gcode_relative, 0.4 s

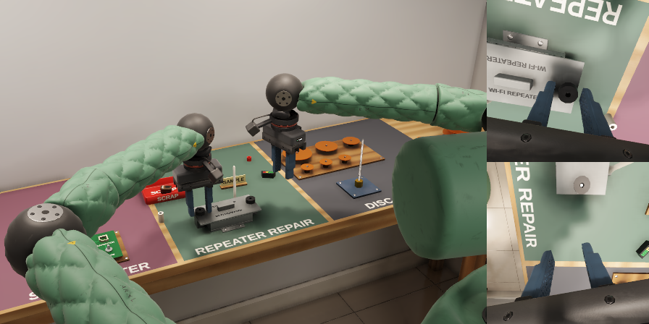R 773 -380 897, 0 0 -100, 100 -5 0, 38. L 856 -178 829, 0 0 -100, 32 95 0, 34. Camera -88 461 1560, 68 -56 -47, -64 -76 -2

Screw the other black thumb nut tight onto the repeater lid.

T2 G91 G1 X-0.4 Y0.2 Z0.8 A0.0 B0.0 C41.4 S33.7
